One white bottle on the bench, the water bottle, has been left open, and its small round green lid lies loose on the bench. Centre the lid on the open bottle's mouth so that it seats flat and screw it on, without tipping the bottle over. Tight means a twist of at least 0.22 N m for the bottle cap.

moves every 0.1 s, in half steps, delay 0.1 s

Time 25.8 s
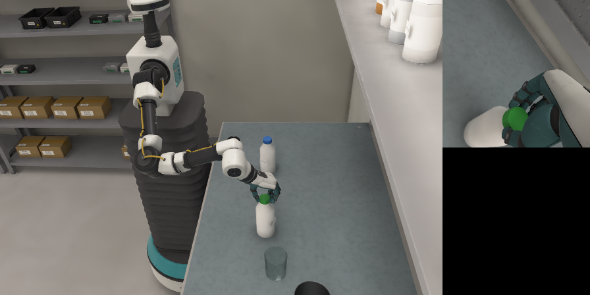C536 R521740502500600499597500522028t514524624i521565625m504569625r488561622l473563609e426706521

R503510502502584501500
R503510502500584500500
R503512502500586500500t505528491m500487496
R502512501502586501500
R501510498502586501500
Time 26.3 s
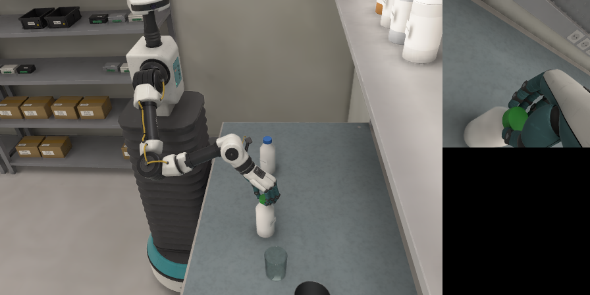C536 R522740501501600500588499453028t515524624i522565625m504569625r488561622l473563609e424716527

R501512498502586501500
R500512500502586501500
R499512502502580501500
R499512502502560501500
R499512502504542501500t502527491i498485495
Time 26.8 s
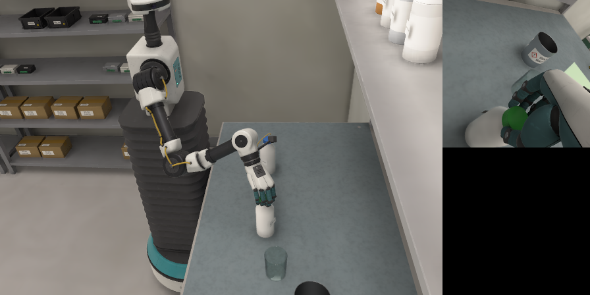C536 R523740500503600500537499407028t516524624i522566625m503569625r488561622l473563609e443729545

R499512502504530501500
R498512503503530500500
R498512503502530501500
R499512502503530502500
R499512502503526502500
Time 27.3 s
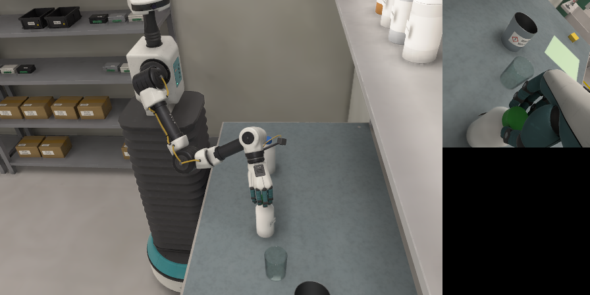C536 R523740500504600501511500401028t516524624i520566625m503569625r488561622l473563609e452730551

R498512503502526501500
R498512503502524501500
R498512503502524501500
R498512503502522501500t501527491i500486496
R498512503502522501500
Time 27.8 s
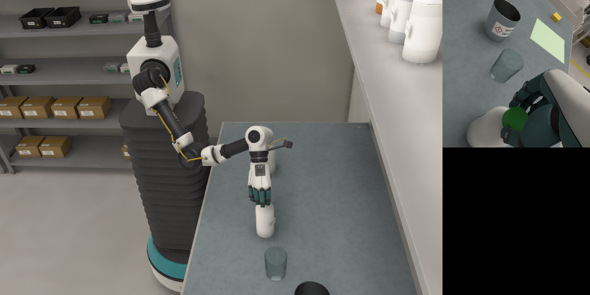C536 R523740500504600500490501401028t516524624i520566625m503568625r488561622l473563609e457728554

R498512503504518501500
R499512504502512501500
R499512504502504501500
hold
hold
